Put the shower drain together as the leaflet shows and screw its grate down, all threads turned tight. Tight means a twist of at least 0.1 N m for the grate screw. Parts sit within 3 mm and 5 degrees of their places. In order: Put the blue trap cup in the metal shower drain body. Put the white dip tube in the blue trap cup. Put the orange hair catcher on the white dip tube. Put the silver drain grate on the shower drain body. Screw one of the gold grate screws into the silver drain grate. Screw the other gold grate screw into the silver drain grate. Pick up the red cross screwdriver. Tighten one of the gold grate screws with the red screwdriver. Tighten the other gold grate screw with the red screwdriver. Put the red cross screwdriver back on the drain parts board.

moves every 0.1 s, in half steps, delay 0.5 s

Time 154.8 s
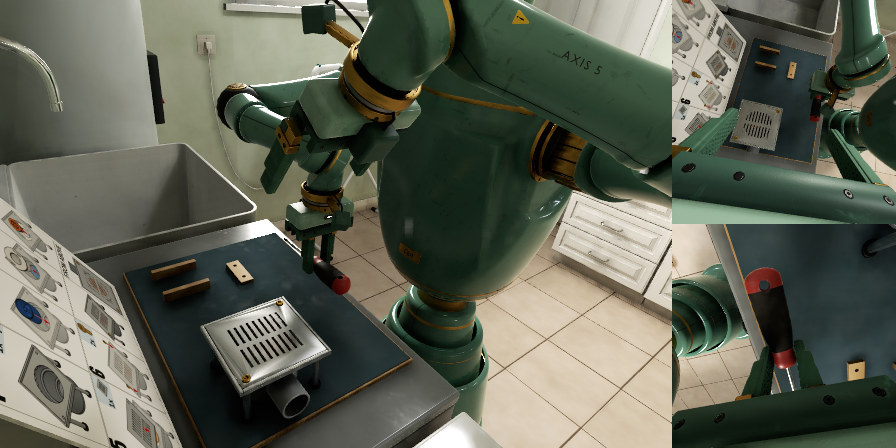C529 R501618408500600500418500443026e457563467 L498550363466582546581501559110e585529325

hold
R502502500500500500520
hold
hold
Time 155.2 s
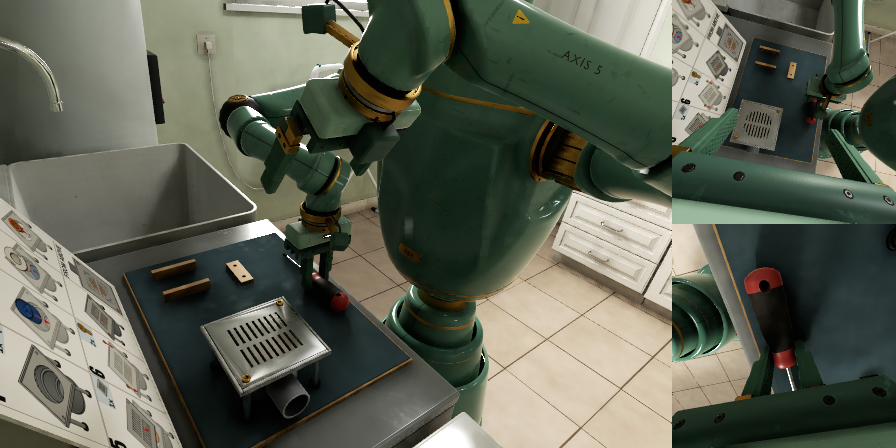C529 R501624408500600500418500442026e458565467 L498550363465582546581501559110e585529325

hold
R500492502
R500470502
R500444500
R500420502
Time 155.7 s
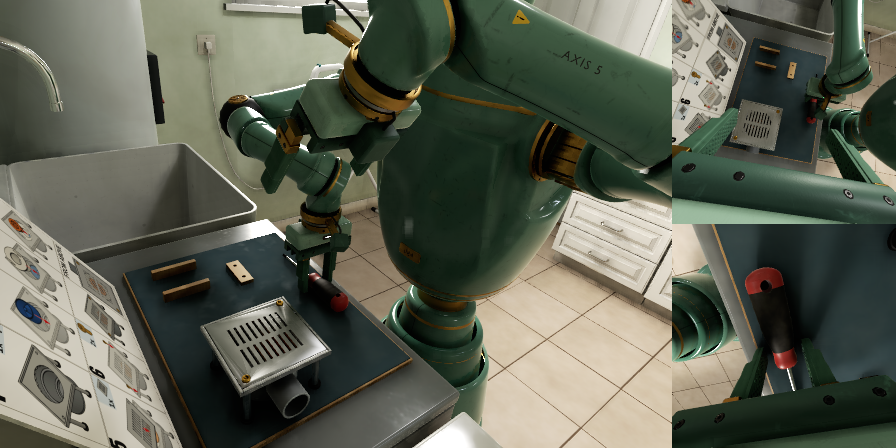C529 R501625408500600500418500442046e458565467 L498550363466582546581501559110e585529325

R497404506
R482404526
R468412549500502500540
R454420568500502500540
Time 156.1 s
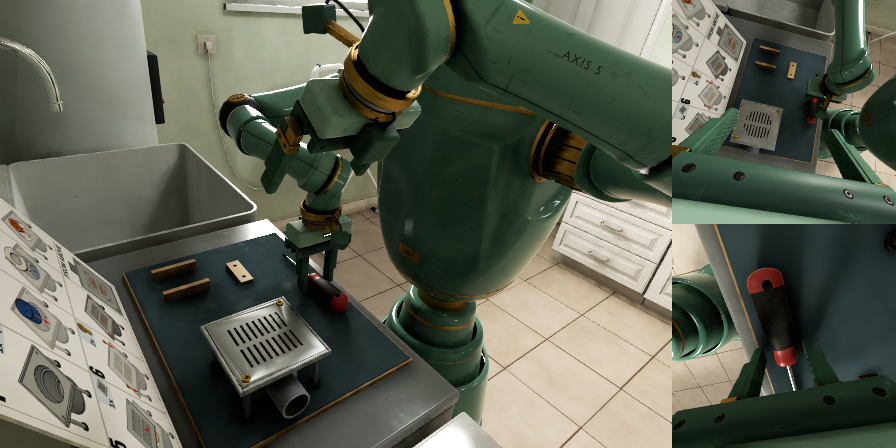C529 R501621408500600500418500442046e457562466 L498550363465582546581501559110e585529325

R446428577502500500540
R454444568502500500534
R466456553
R480476530
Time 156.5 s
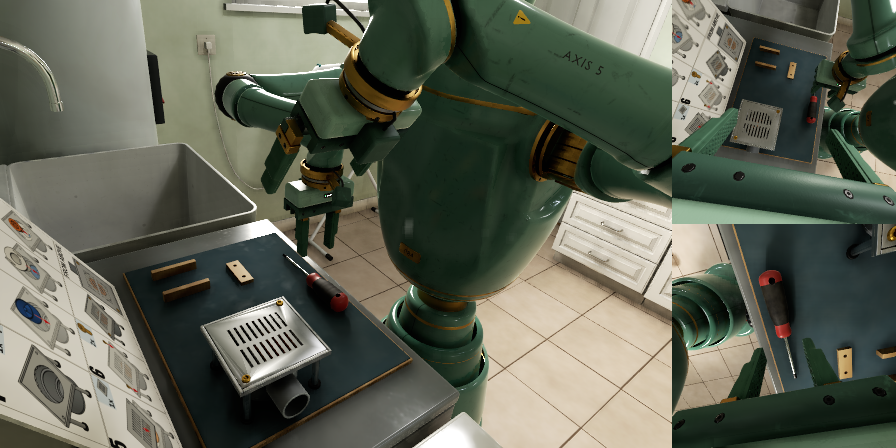C529 R498601412500600499418499442046e454550472 L498550363465582546581501559110e585529325

hold
hold
hold
hold
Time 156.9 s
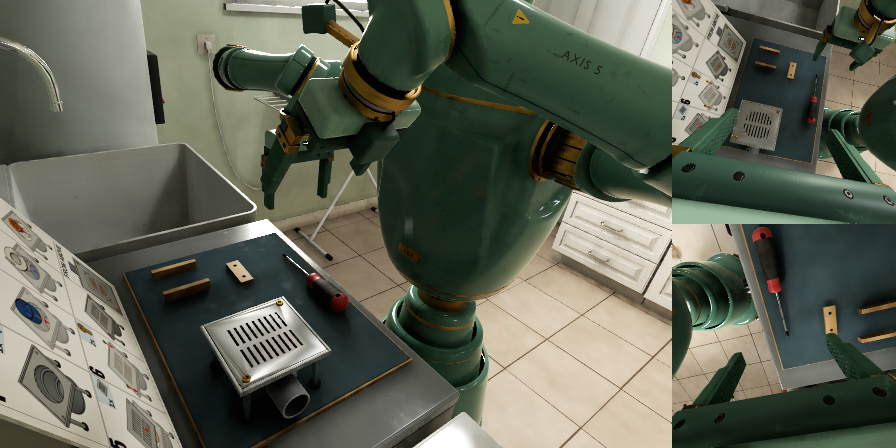C529 R488587426500600499418499443110e451542490 L498550363465582546581501559110e585529325

hold
hold
hold
hold
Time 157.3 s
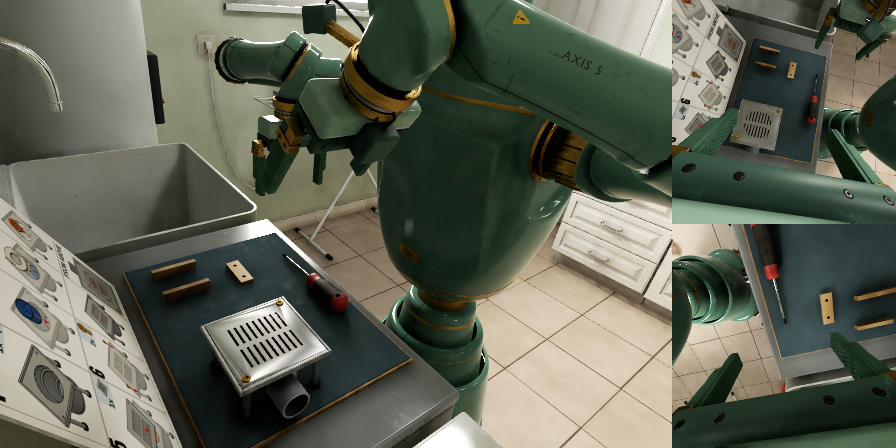C529 R486585428500600500418500443110e451541491 L498550363465582546581501559110e585529325

hold
hold
hold
hold
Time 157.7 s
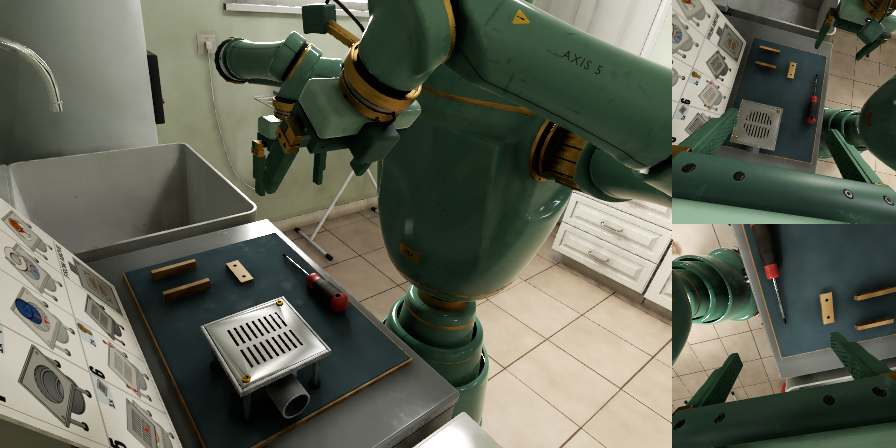C529 R486585428500600500418500443110e451541491 L498550363465582546581501559110e585529325

hold
hold
hold
hold
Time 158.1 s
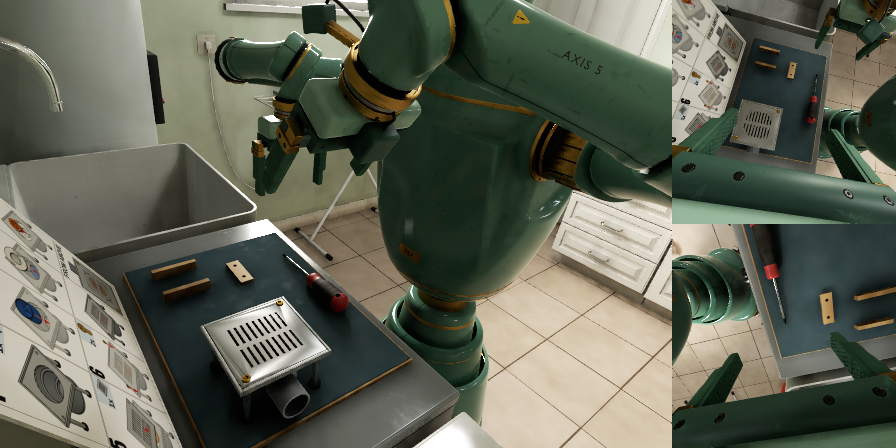C529 R486585428500600500418500443110e451541491 L498550363465582546581501559110e585529325

done
